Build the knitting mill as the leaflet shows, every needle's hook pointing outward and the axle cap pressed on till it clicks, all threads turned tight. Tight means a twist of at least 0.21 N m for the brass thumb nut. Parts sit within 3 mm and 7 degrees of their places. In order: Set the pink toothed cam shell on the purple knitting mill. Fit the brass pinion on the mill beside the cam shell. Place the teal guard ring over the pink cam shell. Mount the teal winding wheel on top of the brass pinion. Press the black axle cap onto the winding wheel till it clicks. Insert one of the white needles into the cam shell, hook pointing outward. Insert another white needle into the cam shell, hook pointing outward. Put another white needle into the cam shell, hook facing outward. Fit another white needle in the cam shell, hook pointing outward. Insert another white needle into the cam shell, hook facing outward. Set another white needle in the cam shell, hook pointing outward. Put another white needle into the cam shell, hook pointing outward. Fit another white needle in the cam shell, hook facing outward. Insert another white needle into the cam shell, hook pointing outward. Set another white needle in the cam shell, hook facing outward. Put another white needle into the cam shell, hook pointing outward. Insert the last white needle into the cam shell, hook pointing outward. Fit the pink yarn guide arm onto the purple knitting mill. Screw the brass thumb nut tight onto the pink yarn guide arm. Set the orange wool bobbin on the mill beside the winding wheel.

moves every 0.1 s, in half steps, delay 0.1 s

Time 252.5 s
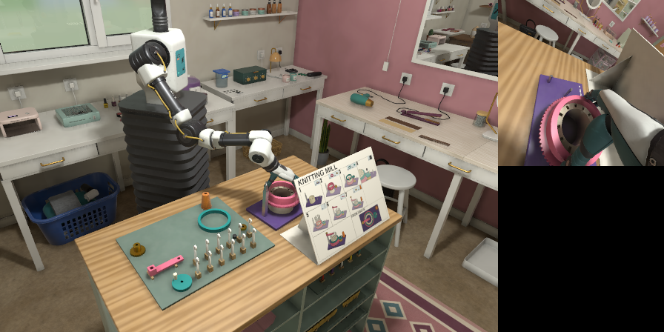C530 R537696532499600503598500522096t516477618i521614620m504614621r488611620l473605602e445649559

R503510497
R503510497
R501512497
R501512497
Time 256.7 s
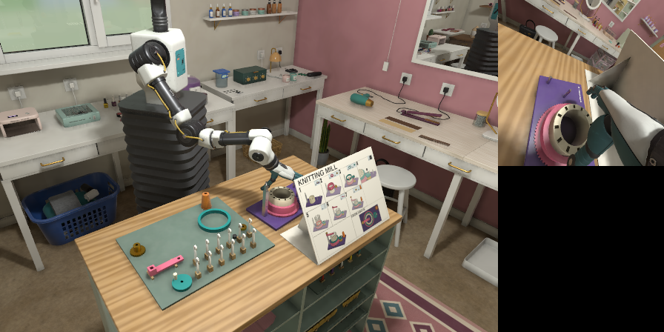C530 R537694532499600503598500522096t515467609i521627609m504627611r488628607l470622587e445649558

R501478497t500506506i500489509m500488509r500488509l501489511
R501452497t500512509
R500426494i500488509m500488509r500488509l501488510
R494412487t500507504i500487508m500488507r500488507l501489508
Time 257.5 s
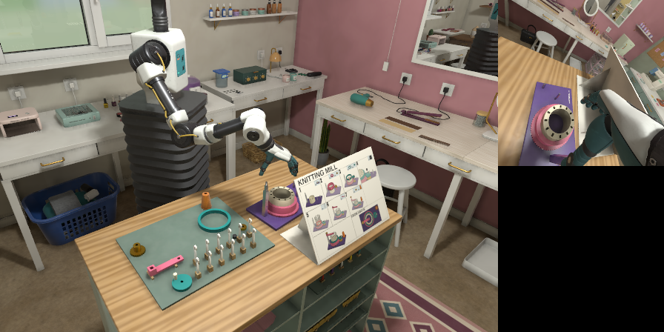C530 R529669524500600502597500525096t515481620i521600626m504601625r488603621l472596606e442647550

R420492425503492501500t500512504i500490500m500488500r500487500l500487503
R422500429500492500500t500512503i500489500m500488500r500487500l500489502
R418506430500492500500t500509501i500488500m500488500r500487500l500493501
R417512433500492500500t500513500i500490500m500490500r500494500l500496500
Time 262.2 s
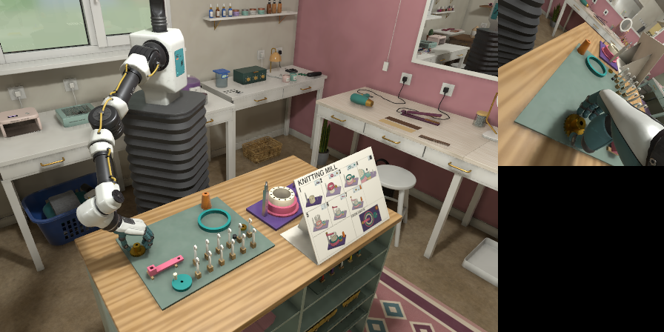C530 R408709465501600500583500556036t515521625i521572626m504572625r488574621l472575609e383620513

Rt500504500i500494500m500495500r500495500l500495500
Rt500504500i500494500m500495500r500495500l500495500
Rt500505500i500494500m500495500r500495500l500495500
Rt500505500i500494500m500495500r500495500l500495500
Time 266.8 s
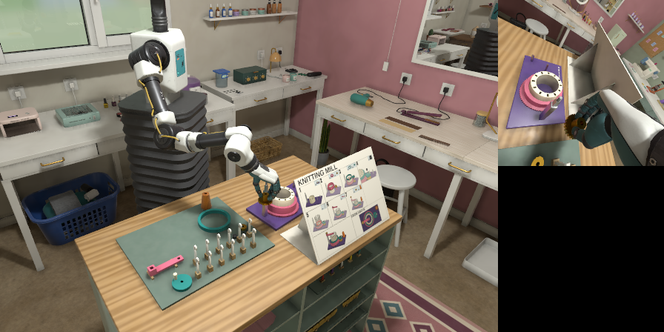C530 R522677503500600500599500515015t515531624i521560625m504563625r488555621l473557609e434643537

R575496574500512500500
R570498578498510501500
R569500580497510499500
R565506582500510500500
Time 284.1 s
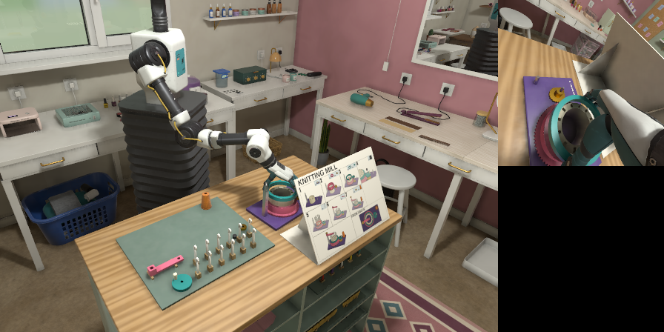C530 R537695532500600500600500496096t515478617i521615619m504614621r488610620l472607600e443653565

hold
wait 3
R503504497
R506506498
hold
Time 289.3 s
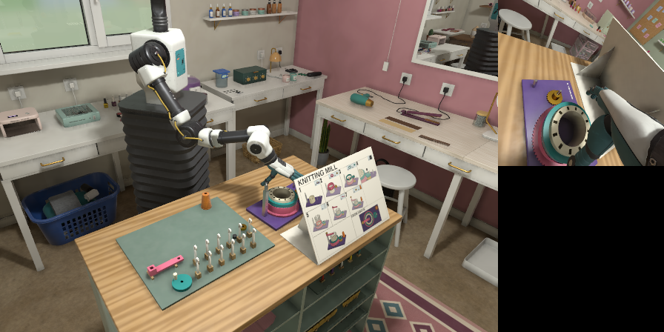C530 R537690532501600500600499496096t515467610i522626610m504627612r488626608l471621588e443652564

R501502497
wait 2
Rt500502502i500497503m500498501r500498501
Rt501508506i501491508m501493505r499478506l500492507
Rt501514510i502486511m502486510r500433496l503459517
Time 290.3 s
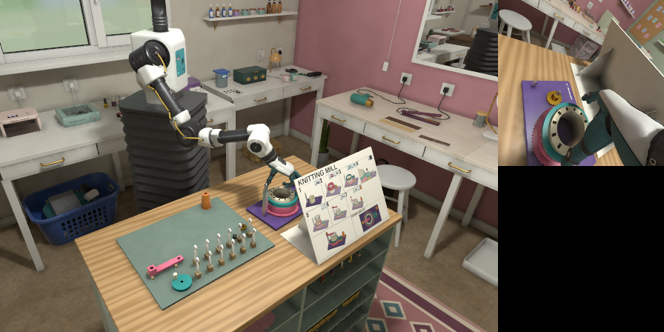C530 R537690532500600500600500496096t516485622i524609623m506611624r489544583l477546588e443652564

Rr500500498l501499491
Rr500500497l501500496 B499499502
Rr500500498 B495494511
Rr500500498 B489486526
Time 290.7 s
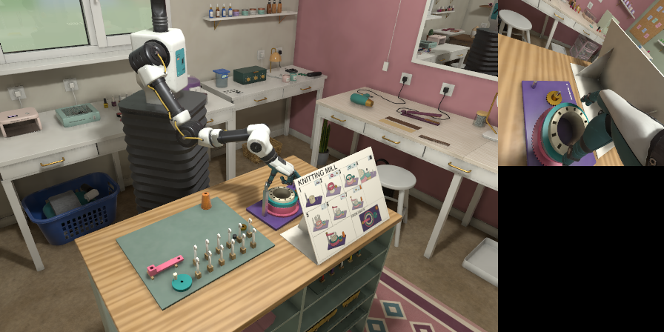C530 R537690532500600500600500496096t515487623i524606624m506607625r490540569l479539561e443652564

Rr500500499 B484478540
B480474548
B479473549
B483477542
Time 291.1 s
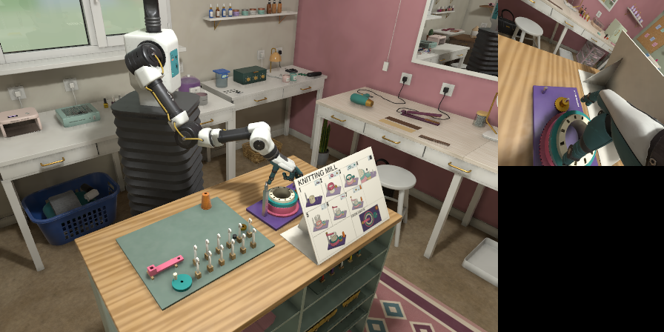C530 R538690541501600500600499509096t515488623i524606624m506607625r490540567l479539560e441653560

B488484530
B495494513
hold
hold
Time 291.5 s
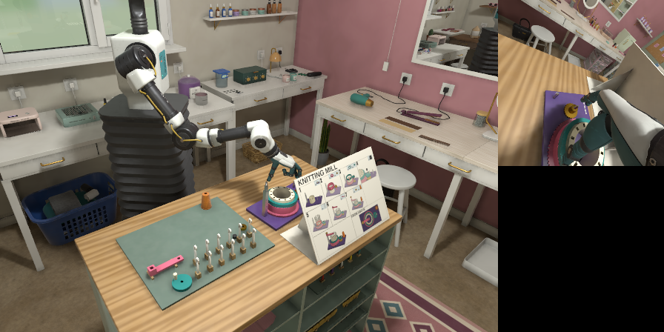C530 R539690546501600500599499517096t515488623i524606624m506607625r490540567l479539560e442652560

hold
hold
hold
hold
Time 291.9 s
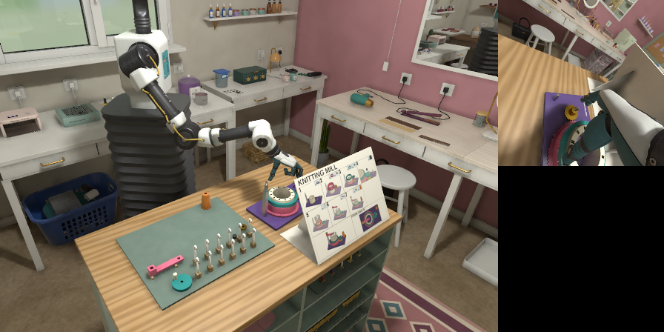C530 R540690547500600500599500517096t515488623i524606624m506607625r490540567l479539560e441652559

hold
hold
hold
hold
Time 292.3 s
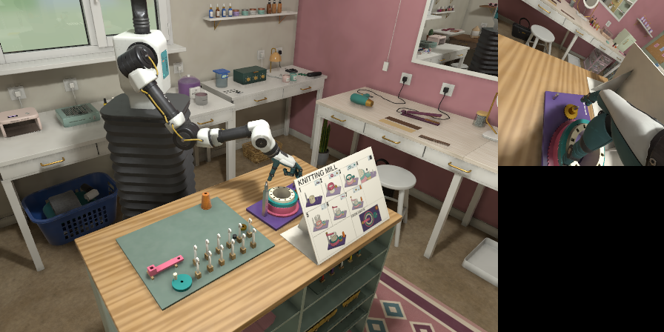C530 R539690547500600500599500517096t515488623i524606624m506607625r490540567l479539560e441652559

R497478491500502500500t500506501i500491501m500494500
R490454482500506500500
R476442460500514500500t500507501i500493500m500494500
R458446438501524502500i500498500m500494500
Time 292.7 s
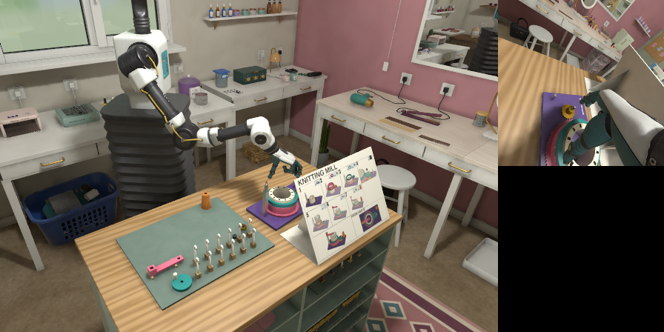C530 R538683544501600500599499513092t515493624i523597625m506602625r490540567l479539560e439653556

R446458419501530502500
R439474411501534502500
R436488410500534500500t500500499
R437496411500534500500t500498499
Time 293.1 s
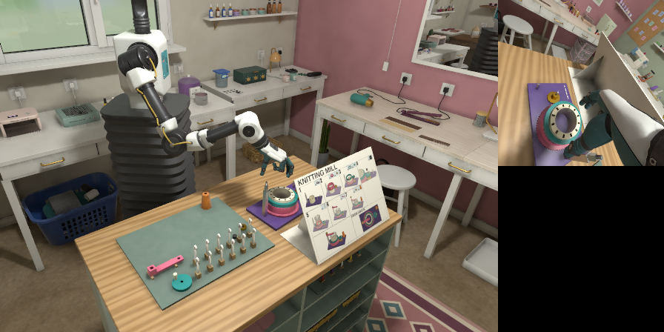C530 R527675529500600500600500493084t515497625i523596625m506597625r490540567l479539560e431655546

R436502408501534502500t500501500
R436508408501534502500t500501500
R434512410500534500500
R435512412500534500500
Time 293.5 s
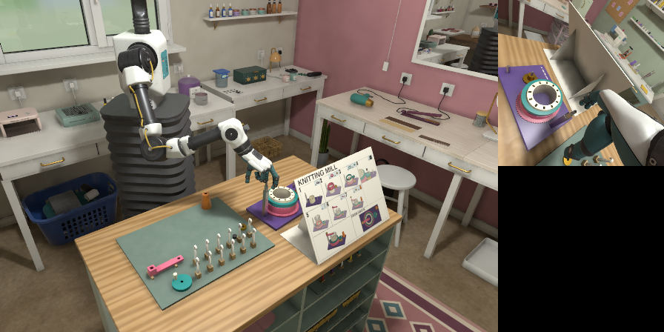C530 R512675510500600500595500468084t515497624i523596625m506596625r490540567l479539560e415653529

R434516410501534502500
R434518410501536502500
R435520412500534500500
R437522411500534500500
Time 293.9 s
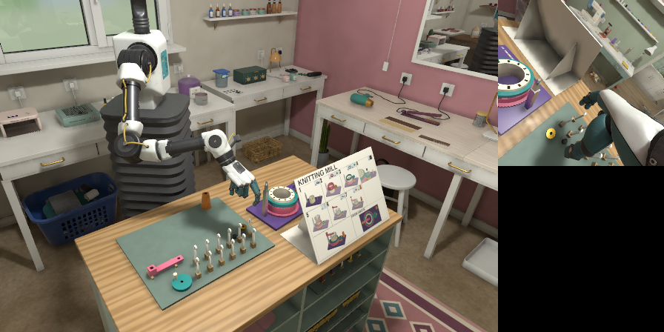C530 R497677491500600500583500444084t515497624i523596625m506596625r490540567l479539560e398642512

R437524411500536500500
R439526411500536500500
R440528408500536500500
R442530410501534502500
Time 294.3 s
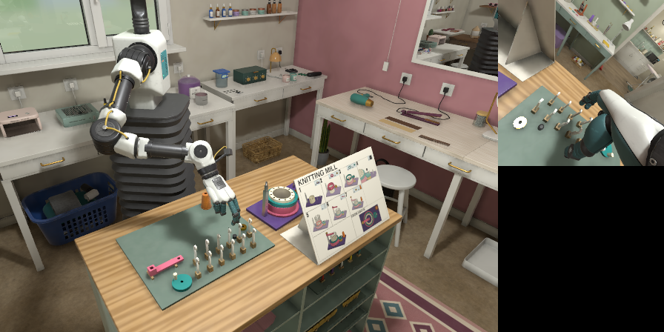C530 R480683470501600500563500422084t515497624i523596625m506596625r490540567l479539560e385620497

R442532410501536502500
R442536410500536500500
R444538409498536501500
R449540410498536501500
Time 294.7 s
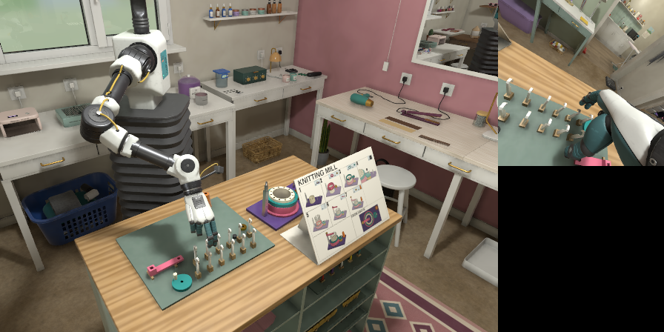C530 R466689451501600500541500409084t515497624i523596625m506596625r490540567l479539560e384614495

R456540418500532500500
R461538429500528500500
R470536442499524503500
R477534455499518503500
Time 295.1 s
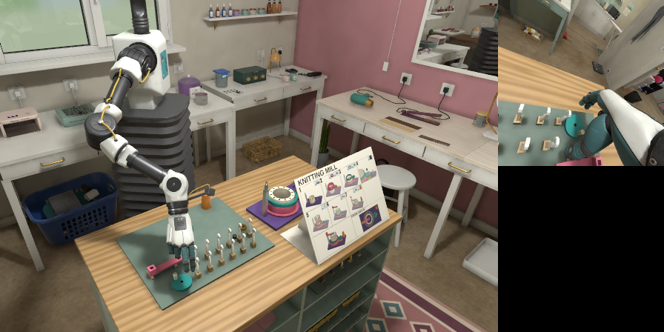C530 R456695437501600501521501402084t515497624i523596625m506596625r490540567l479539560e385622498

R489532472498510501500
R497530486
hold
R505508496
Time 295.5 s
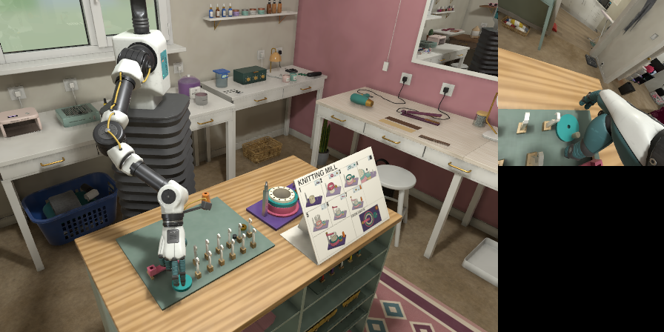C530 R452702431501600501512501401084t515497624i523596625m506596625r490540567l479539560e389630503

hold
hold
R504504494
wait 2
R504520494
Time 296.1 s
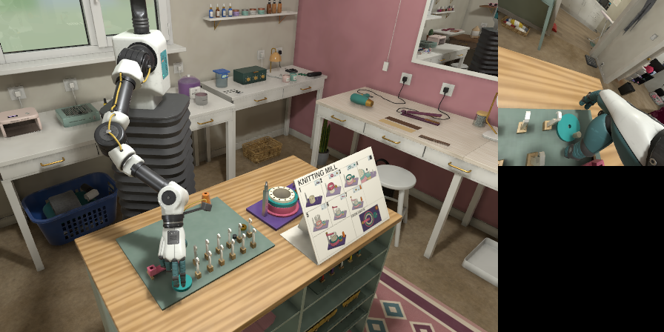C530 R453702431501600500512500401084t515497624i523596625m506596625r490540567l479539560e390631503

R504538492501500502500
R504546494
R504544494
R503536495498500501500
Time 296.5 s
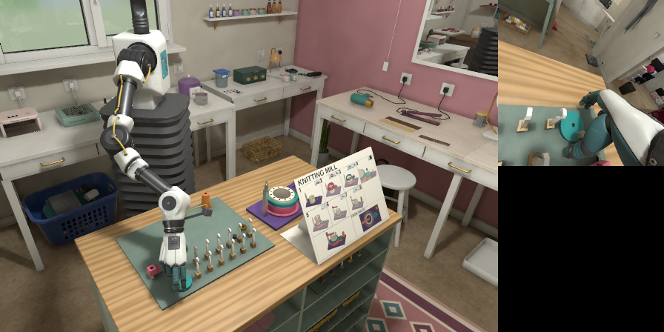C530 R453708431500600501512501401084t515497624i523596625m506596625r490540567l479539560e394636507

R503526495
R503518495
hold
R504504494
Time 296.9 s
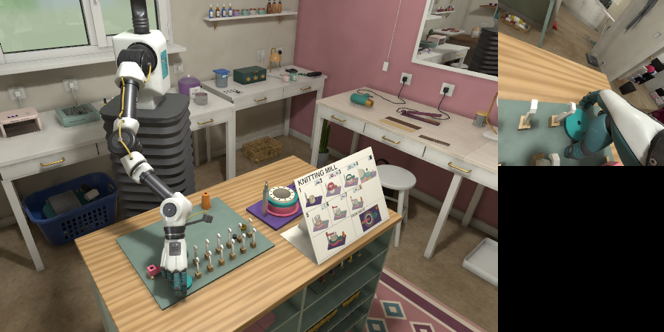C530 R452713431500600500512500401084t515497624i523596625m506596625r490540567l479539560e398639510

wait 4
R504504494
hold
hold
Rt500505500i500494500m500494500
hold
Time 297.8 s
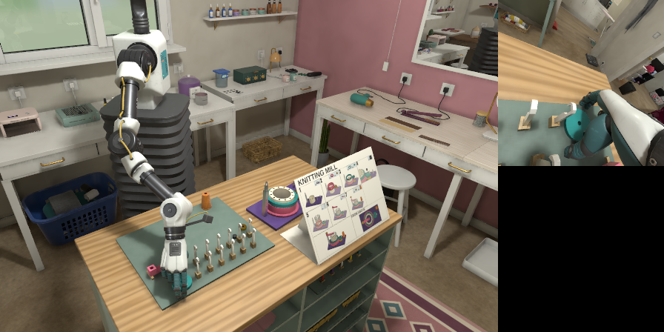C530 R453713431500600500512500401081t515498624i523595625m506595625r490540567l479539560e398639510

Rt500505500i500495500m500495500
Rt500505500i500494500m500495500
Rt500505500i500494500m500495500
Rt500505500i500495500m500495500
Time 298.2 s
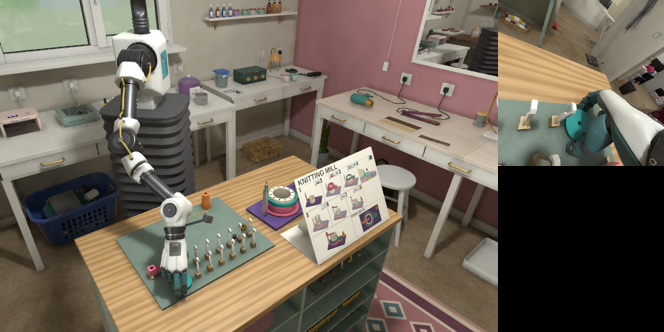C530 R453713431500600500512500401066t515505624i523586625m506587625r490540567l479539560e398639510

Rt500504500i500495500m500495500
Rt500504500i500495500m500495500
Rt500504500i500495500m501495500
Rt500504500i500495500m501495500
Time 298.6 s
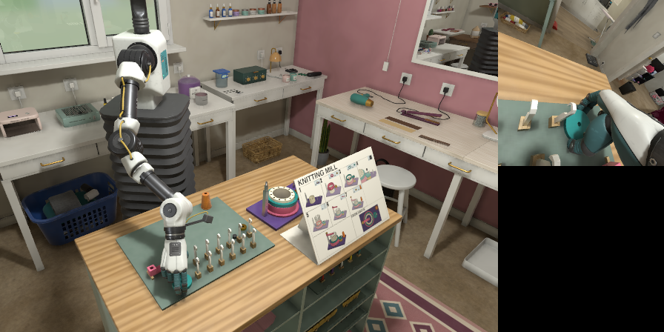C530 R453713431500600500512500401057t515509624i523581625m506582625r490540567l479539560e398639510

Rt500499500i501500500m500495500
Ri500501500m500499500
Rt500509500i500496500m500498500r500500499l500500499
Rt501519498i499492499m500495498r500500497l500500497
Rt501524497i499489499m500491498
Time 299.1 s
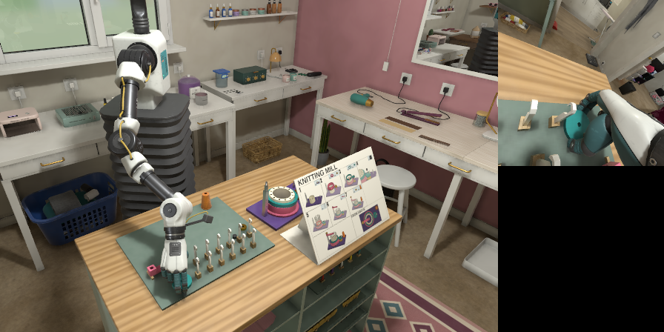C530 R453713431500600500512500401054t515510625i524580625m506579625r490540566l479539559e398639510

Rm500490498r500500497l501501497
Rt501522496i499487498m500488497r500500497
Rr500500497l501501498
Rr500500497l500500498
R504502492
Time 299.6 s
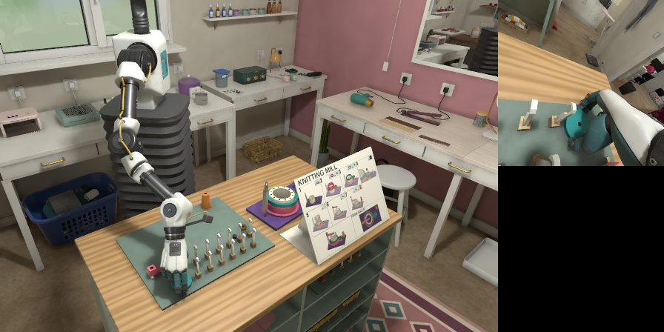C530 R453713431500600500512500401051t515512624i524578625m507579625r490540561l479540555e398639510

R504484492t502523497i498489499r500501497l500500498
R502458493
R500434494
R504416494r500501498l500501498
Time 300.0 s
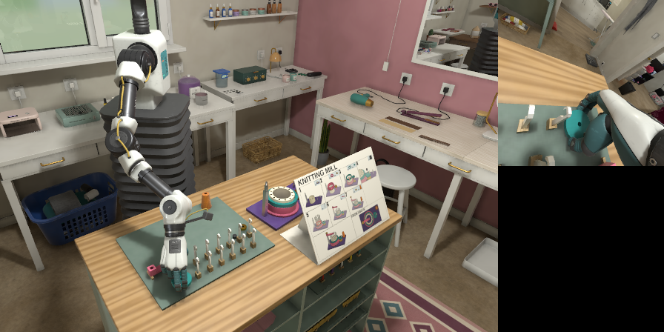C530 R453709431500600500512500401051t515512624i524579625m507579625r490541558l479540553e395637507

R511412496
R520416497
R546430504i499488498r499501499l500501500
R575444511
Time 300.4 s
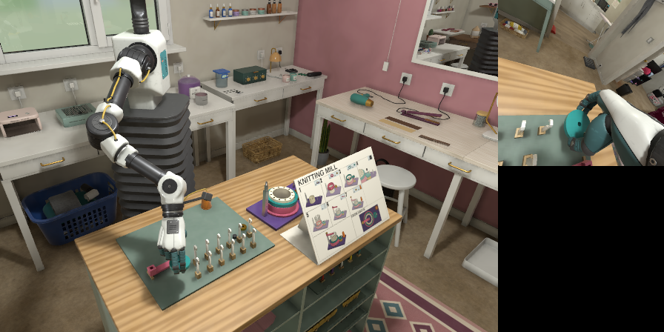C530 R453689430500600499512499401051t515512624i524579626m507579625r490542557l478541551e386617496

R589450519
R585452528
R571452544
R558452559
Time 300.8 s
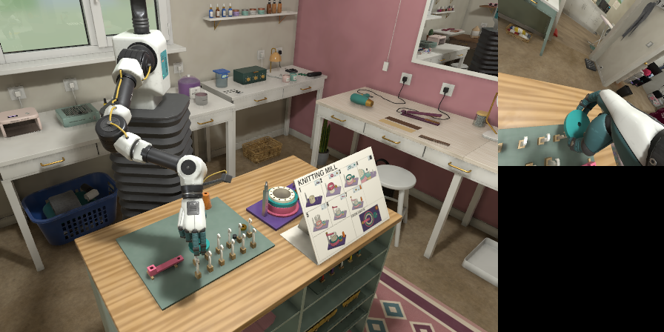C530 R471676438500600500512500401051t515512624i524578625m507578625r490542556l478542551e398625499

R540456569
R521464571
R509470566
R501478559502500499500
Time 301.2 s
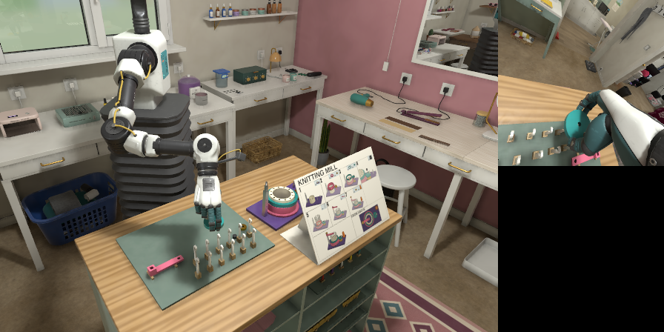C530 R477667451500600499512499401051t515512624i524578625m507578625r490542556l478542551e397624499

R499484547
R501492535e482368458
R507500521e501358464
R511506509e511416482
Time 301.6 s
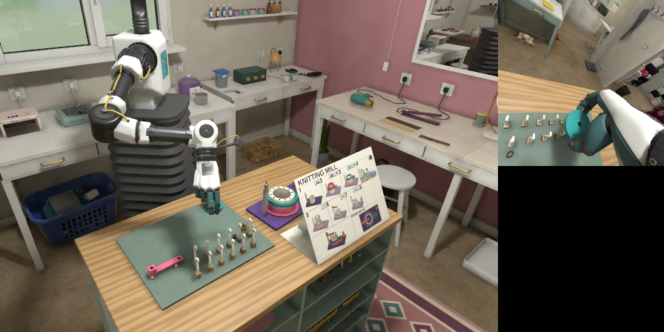C530 R475662462501600499512499401051t515512624i524578625m507578625r490542556l478542551e392607492

Re505480496
hold
hold
hold
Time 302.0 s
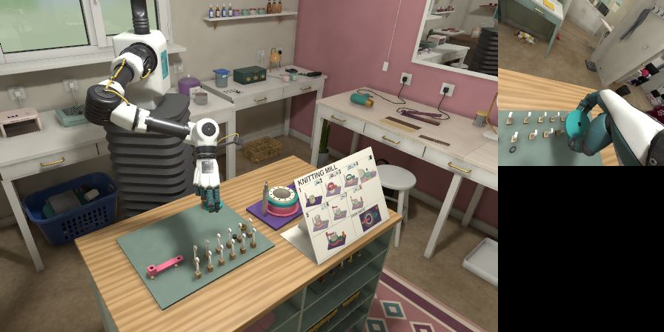C530 R475662464500600500512500401051t515512624i524578625m507578625r490542556l478542551e393596489

B501501503
B506507514
B514515530
Re498506501 B521523546
